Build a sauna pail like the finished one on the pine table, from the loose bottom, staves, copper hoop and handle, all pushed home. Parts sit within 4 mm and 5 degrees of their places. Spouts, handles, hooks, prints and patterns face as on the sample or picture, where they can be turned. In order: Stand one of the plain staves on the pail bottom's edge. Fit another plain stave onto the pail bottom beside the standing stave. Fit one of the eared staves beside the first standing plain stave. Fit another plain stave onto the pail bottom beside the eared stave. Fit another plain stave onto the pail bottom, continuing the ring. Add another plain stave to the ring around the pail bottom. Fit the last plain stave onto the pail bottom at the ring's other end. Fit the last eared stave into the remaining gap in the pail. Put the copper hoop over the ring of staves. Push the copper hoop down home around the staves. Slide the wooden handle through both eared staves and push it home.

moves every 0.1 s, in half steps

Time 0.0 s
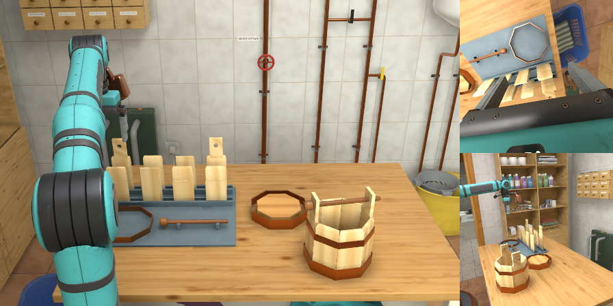C527 R416636535500600500400500508110

R502498498
E510504
E532514
E557524
E569530
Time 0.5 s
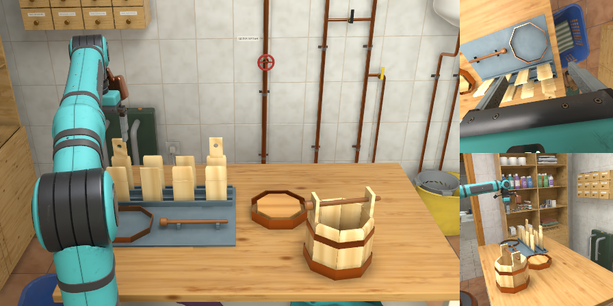C527 R416636536500600500400500508110

E558525
hold
hold
hold
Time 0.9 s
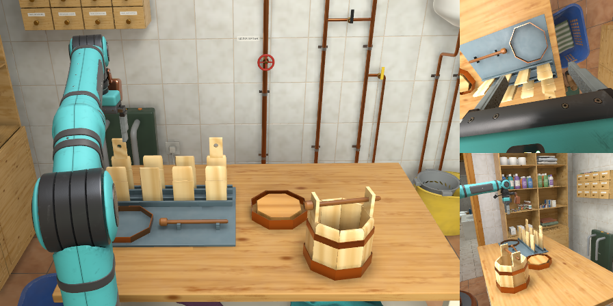C527 R416636536500600500400500508110

hold
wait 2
R502498498500500500460
R510496501500506500460
R522496504500514500460
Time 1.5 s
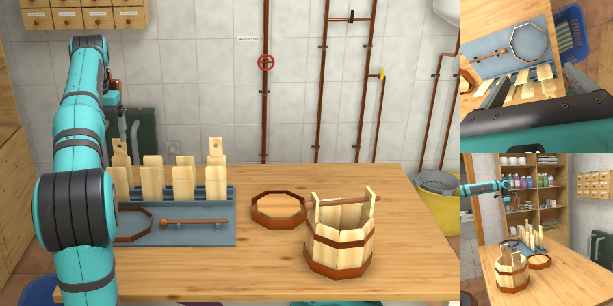C527 R416636536500600500400500508099

R545496512500526500460
R569496521500540500465
R596494530502556500500
R618494536502568500500
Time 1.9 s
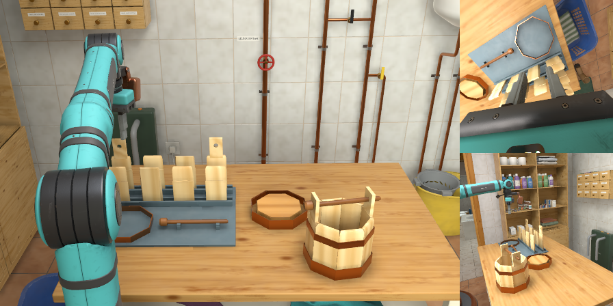C527 R426636539500600500405500530035

R632492540500576500500
R639494544500580500500
R640494546500582500500
R641494543500584497500
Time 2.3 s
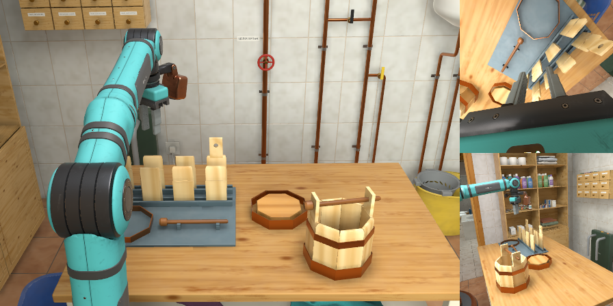C527 R450635547499600500429499570035

R641494544500584497500
R642496543500582497500
R633506542500578500500
R621520538501572498500
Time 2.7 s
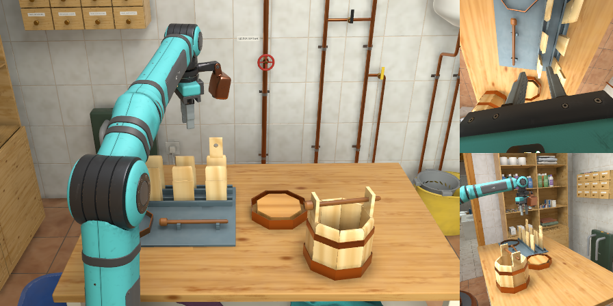C527 R474635555499600500471500596035

R598544530501558498500
R571570522498542498500
R541594512500524498500
R518608505500512498500
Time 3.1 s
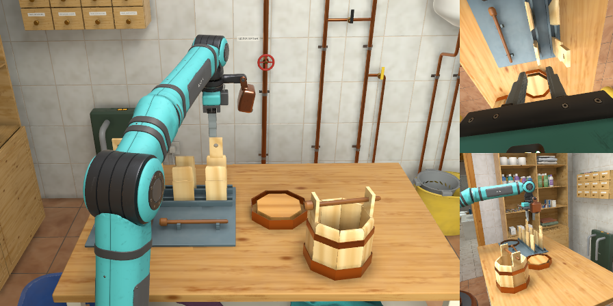C527 R488646560500600500500500600035

R506608500
R500598498
R500574498500500500500
R498548498
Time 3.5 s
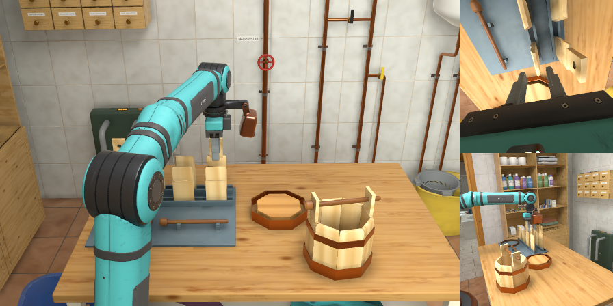C527 R489664560500600500502500600035

R498522498
R498508498
hold
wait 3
R498496496
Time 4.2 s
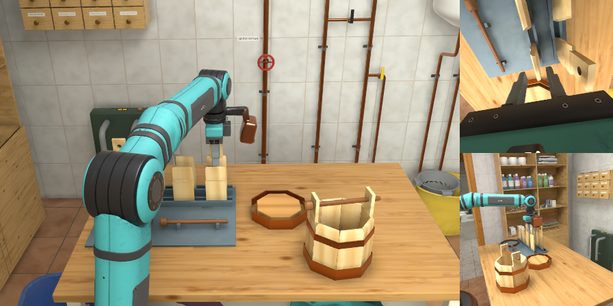C527 R489667560500600500502500600035

R498494496
hold
hold
hold
R498506500
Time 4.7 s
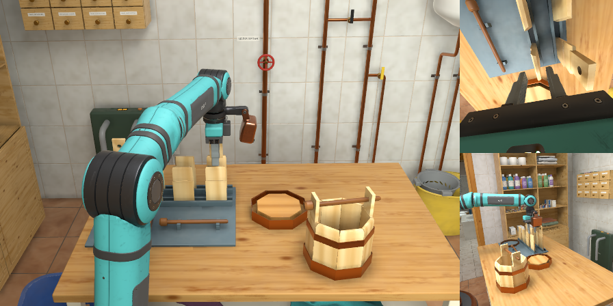C527 R489667560500600500502500600035

R496518500
R496534500
R498544500
R498540498
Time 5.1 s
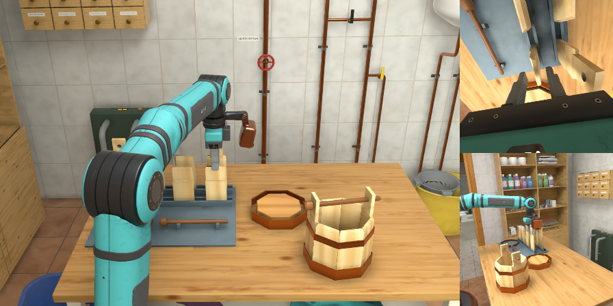C527 R489672560500600500502500600035

R500530498502498500500
R498514498
R500506498502500500465
R498498498500500500500
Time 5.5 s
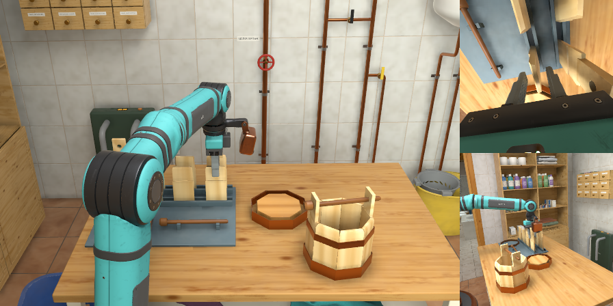C527 R489676560500600501501499600031

hold
R498496498
R500494498
R500482498
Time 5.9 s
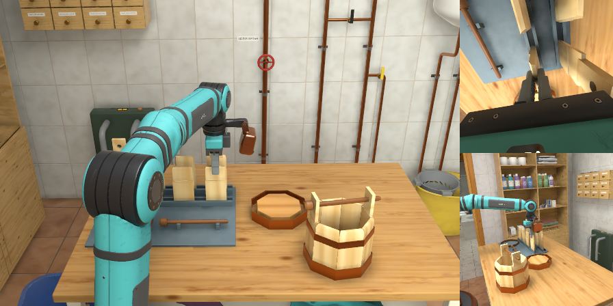C527 R489676560500600500501500600008

R500464498
R508438494500496500500
R522420488500492500500
R556420474500478500500
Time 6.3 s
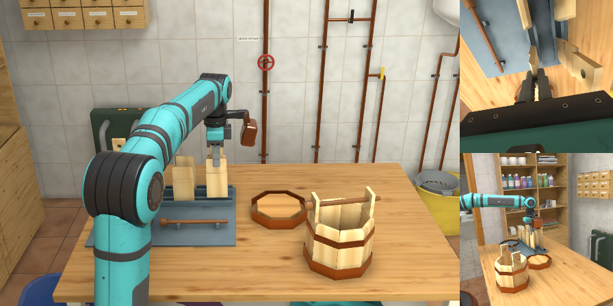C527 R490667559500600500499500600008

R588436461500466500500
R620464449500454500500
R639484442500448500500
R647498436500444498500
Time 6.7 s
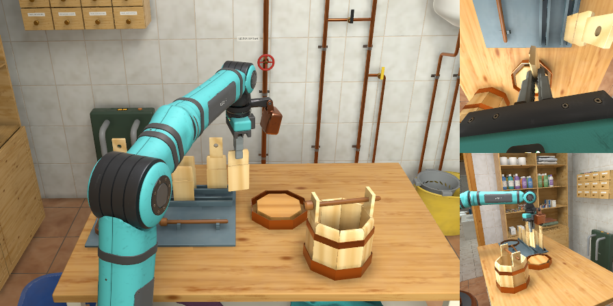C527 R508659552499600500475500597008

R647502435501442498500
R643504438501444498500
R634504443499448497500
R614508450499456497500
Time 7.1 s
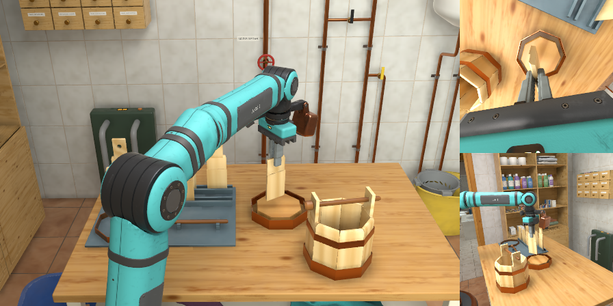C527 R534660541499600501444499583008

R590512460499464497500
R559518473500476500500
R534520485500486500500
R512516492
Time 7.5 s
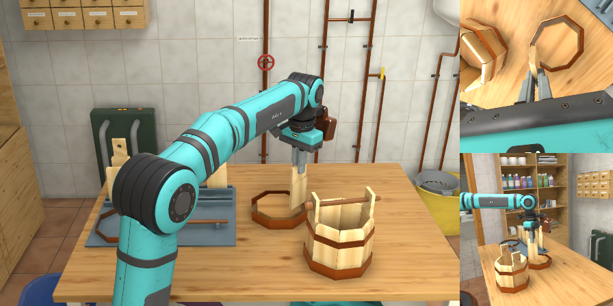C527 R546663536500600500431499572008

hold
hold
R499496499
R499496499
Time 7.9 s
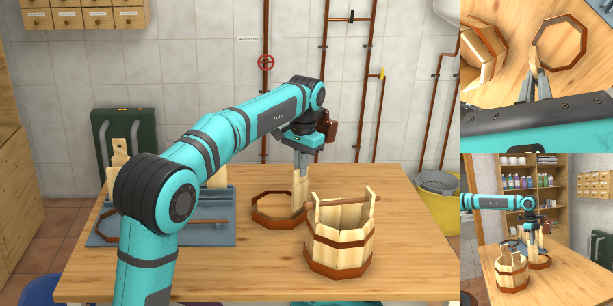C527 R547665536500600500430500571008

R499498499
R497508500
R496518501
R496532501499500499500
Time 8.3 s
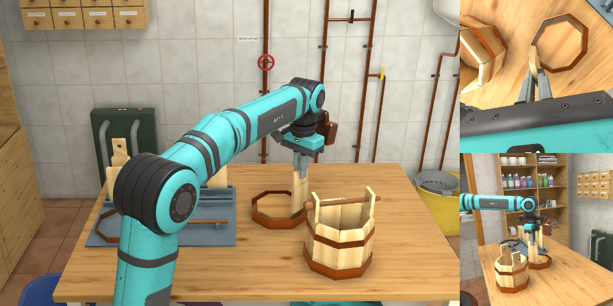C527 R547667536500600500430500571008

R497542500
R499550499
R497552497
R499546499
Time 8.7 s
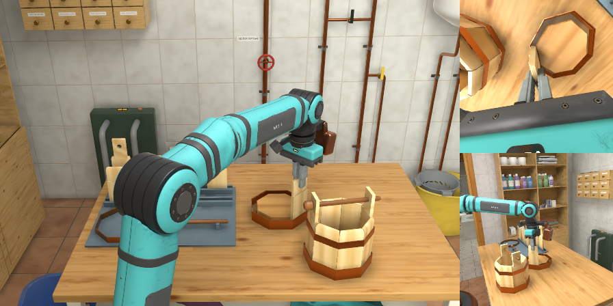C527 R547675536500600500430500571008

R497544497
R499532499
hold
R499508501499500499500
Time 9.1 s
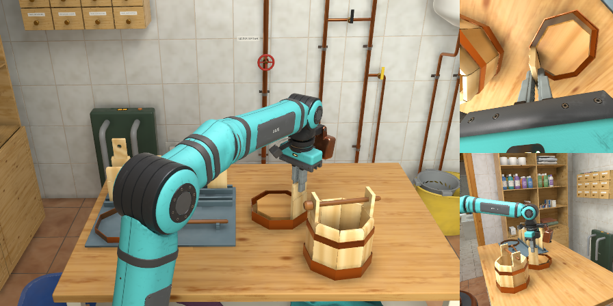C527 R547677536500600500430500571008

R497494503496500496500
R494482503
R494474500496500496500
R494474497
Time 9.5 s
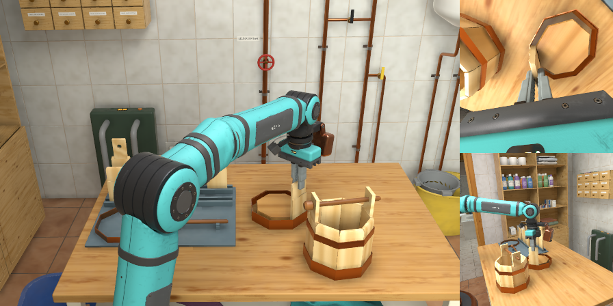C527 R547675537503600498430504571008

R496482499
hold
hold
hold
R499490499
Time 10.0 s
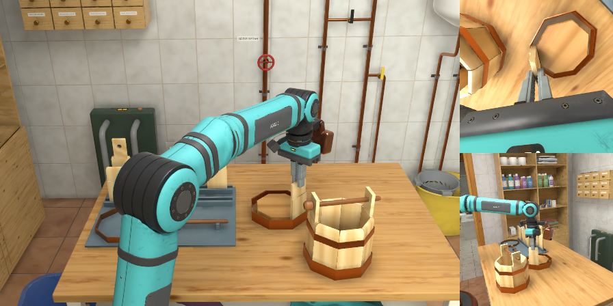C527 R547674537503600497430504571008

R499486499
hold
hold
R497492497
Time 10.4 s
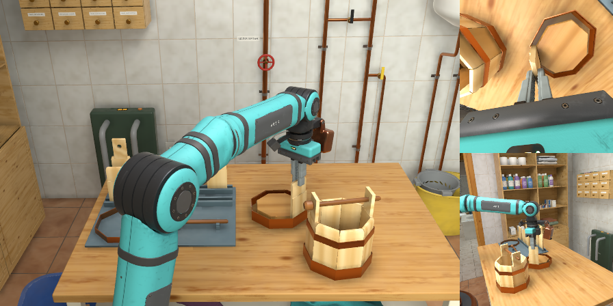C527 R547673537503600497430504571008

hold
hold
R500500497
R500508497501500501500
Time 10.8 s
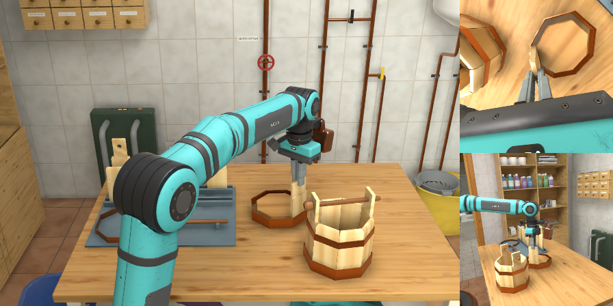C527 R547673537503600497430504571008

R501512496503500503500
R501510496503500503527
R501508496
hold
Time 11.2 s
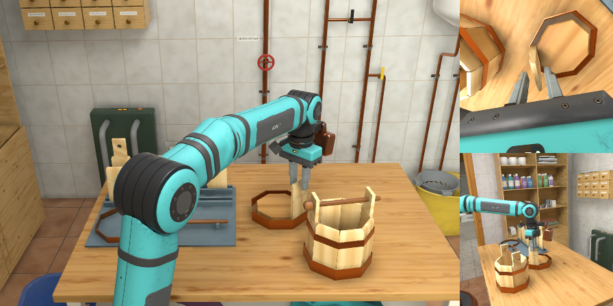C527 R547675536501600499430502571035

hold
R497494497
R497480497
R496462499
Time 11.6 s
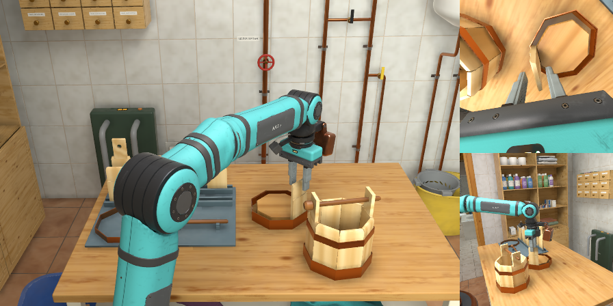C527 R547674536501600499430502571035

R490428502500502500500
R477402503500506500500
R448392513501514501500
R413404522501524501500
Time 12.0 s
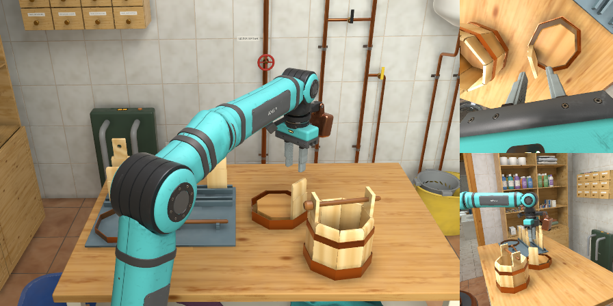C527 R542658538501600499434501575035

R377430534500532500500
R357456539500538500500
R347478542500542500500
R344494542502542501500
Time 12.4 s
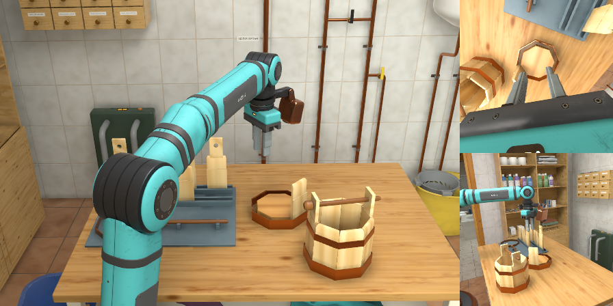C527 R518651545501600499453501588035

R344508541502542501500
R343518543502542501500
R344522541502542501500
R346526542502542501500
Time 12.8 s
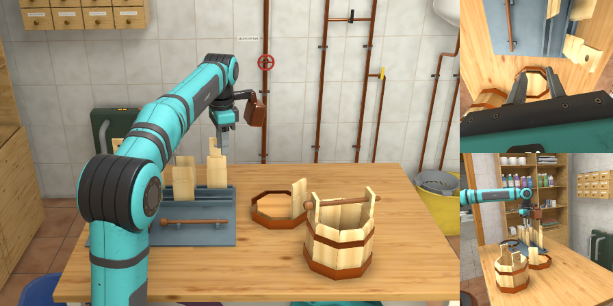C527 R491654552501600499476501597035

R352528540501540502500
R364530537502538502500
R389536530502530502500
R416542523500522502500
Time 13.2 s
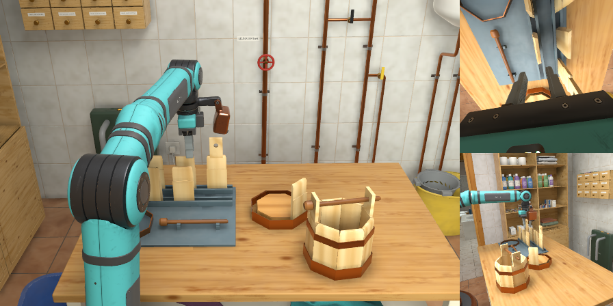C527 R469660559501600500498500600035

R449544512500514502500
R476536506
R494522500
hold
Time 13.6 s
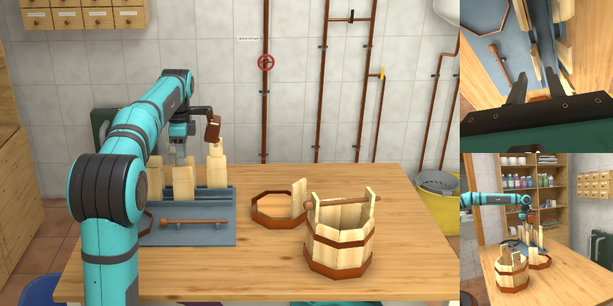C527 R464666560500600500502500600035

R500502498
hold
hold
R500506498
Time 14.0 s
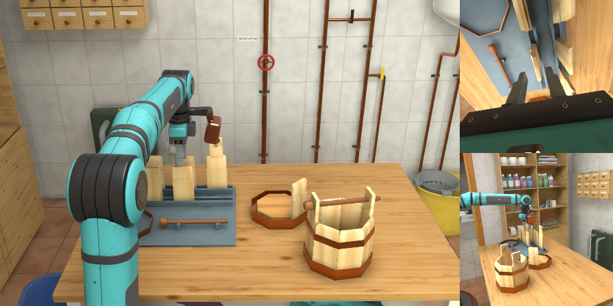C527 R464667560500600500502500600035

R500518498502498500500
R500534498
R500544498
R500540500500498498500
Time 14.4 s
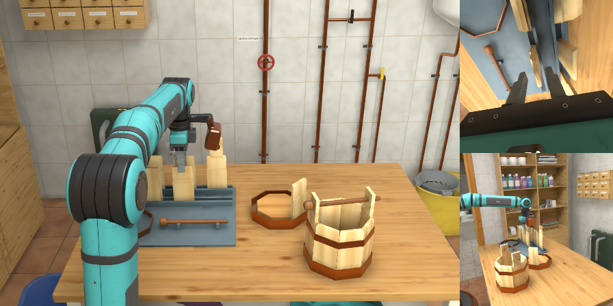C527 R464673560500600500501500600035

R500530500
R500516498
R500504498500500500465
hold
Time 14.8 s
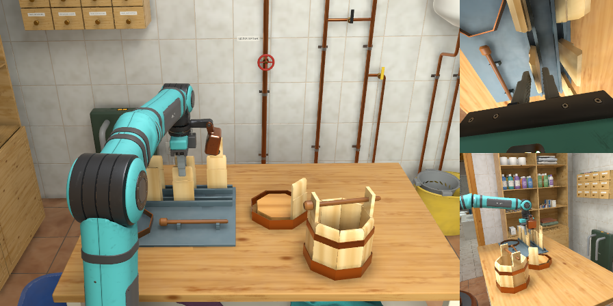C527 R464676560501600500501500600011

hold
R498498498
R498496498
R498484498
R502470498
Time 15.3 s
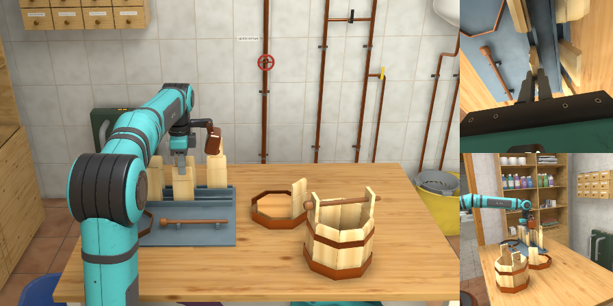C527 R464676560500600500501500600008

R508450494
R522438488
R552440474
R584452457
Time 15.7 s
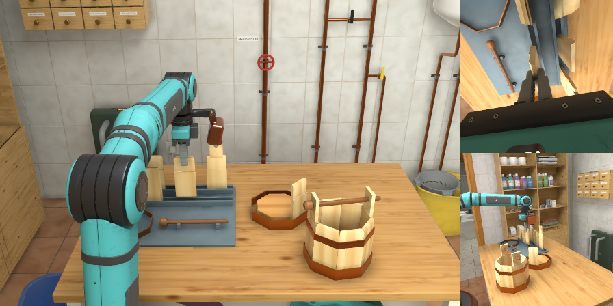C527 R467667559500600500501500600008

R612470443
R626482437
R634490437
R636490435
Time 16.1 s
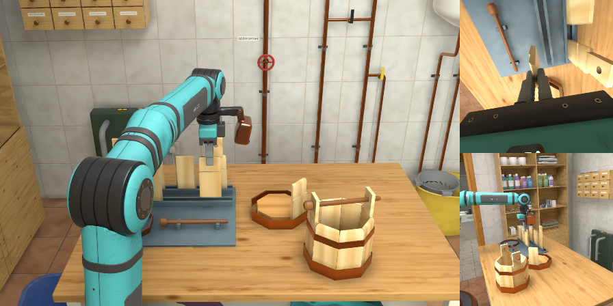C527 R488663549500600500501500600008

R636490435
R634492435
R632494437
R628494439
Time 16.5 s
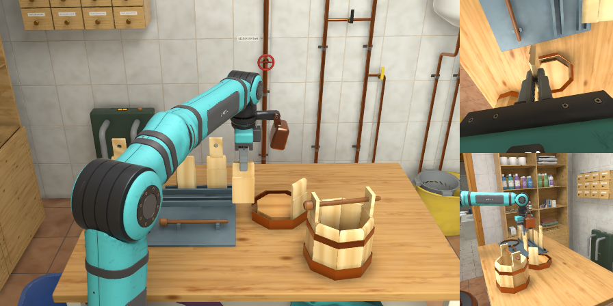C527 R512662538500600500501500600008

R612500445
R592506453
R560514470
R534516482
